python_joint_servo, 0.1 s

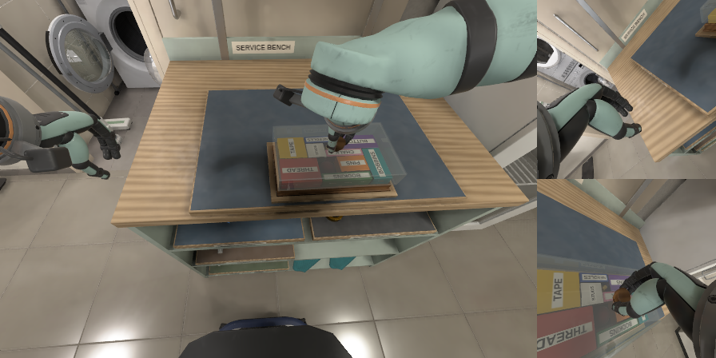R joints 135 59 -105 123 -134 112 -84, 505 -157 110, 2 -2 -100, 70 -71 3, 21, tips 13 22 105, 17 56 106, 4 55 105. L joints 100 97 -60 143 106 -94 104, 448 230 141, 0 0 -100, -100 -1 0, 25, tips 13 -21 105, 17 -58 105, 3 -58 105. Torso joints 117. Base. Head -3 39. Camera 235 -4 403, 55 -4 -84, -5 -100 2
right.servo_j([2.361, 1.036, -1.826, 2.149, -2.344, 1.961, -1.463])
right.gripper.move(0.021)
right.move_thumb(0.013, 0.022, 0.105)
right.move_index(0.017, 0.056, 0.106)
right.move_middle(0.004, 0.055, 0.105)
left.servo_j([1.747, 1.692, -1.045, 2.501, 1.852, -1.640, 1.816])
left.gripper.move(0.025)
left.move_thumb(0.013, -0.021, 0.105)
left.move_index(0.017, -0.058, 0.105)
left.move_middle(0.003, -0.058, 0.105)
torso.move(0.117)
base.move(0.000, 0.000, 0.000)
head.move(-0.057, 0.677)

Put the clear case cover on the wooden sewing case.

right.servo_j([2.360, 1.030, -1.826, 2.144, -2.342, 1.966, -1.458])
right.gripper.move(0.006)
right.move_thumb(0.014, 0.035, 0.101)
right.move_index(0.017, 0.046, 0.103)
right.move_middle(0.003, 0.052, 0.104)
